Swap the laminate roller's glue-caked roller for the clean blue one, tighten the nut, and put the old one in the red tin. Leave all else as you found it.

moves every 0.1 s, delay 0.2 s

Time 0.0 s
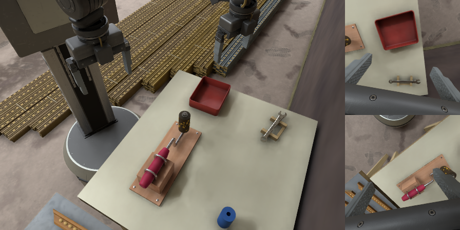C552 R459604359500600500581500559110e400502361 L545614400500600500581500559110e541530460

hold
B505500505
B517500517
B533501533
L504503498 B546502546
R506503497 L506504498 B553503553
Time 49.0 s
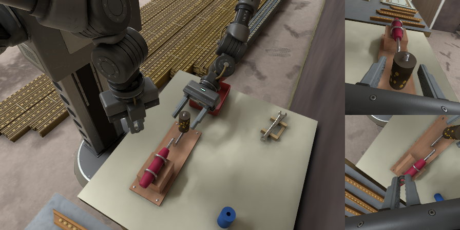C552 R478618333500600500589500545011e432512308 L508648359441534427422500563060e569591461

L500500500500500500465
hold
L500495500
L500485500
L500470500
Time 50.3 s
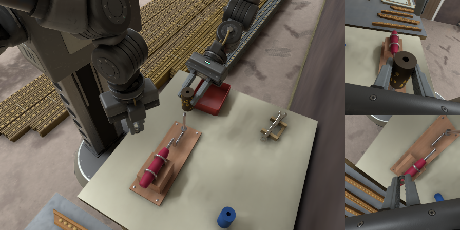C552 R478618332500600500589500545011e432512308 L510625364445551434422497562034e570564464

R499500498 L529521542541496474500e469439446
L530526544540495473500e468457438
L530533546539495472500e471482430
L529538544535496474500e478507431
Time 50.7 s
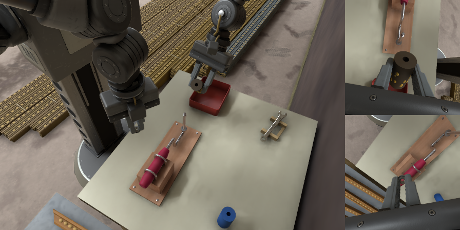C552 R478618332500600500589500545011e432512308 L520630379471591469418492556034e562538452

L525540539530497477500e483525436
L521535532524497482500e484528446
L515528525518498486500e485524457
L509517515511499491500e489515472
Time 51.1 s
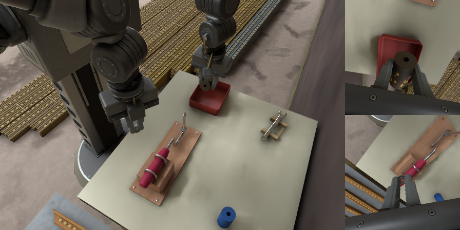C552 R478618332500600500589500545011e432512308 L531643395503599512413497549034e553536428

L504509508e494510485
L501503503502500499500e498504495
Le499502498
hold
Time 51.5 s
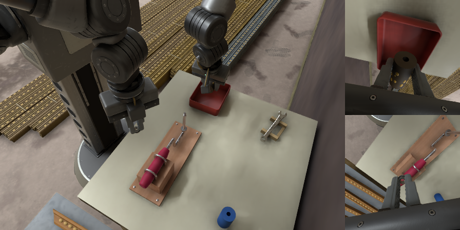C552 R478618332500600500589500545011e432512308 L535651401516594529412500547034e549543416

L500501500
L500507500
L500515501
L499524501
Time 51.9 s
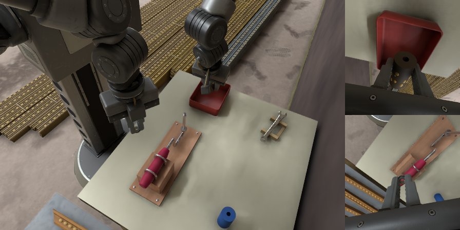C552 R478618333500600500589500545011e432512308 L535651401516594530412500547034e549543416

L499528500
L499527500e507533496
L500522501e507530499
L500517501e505522500
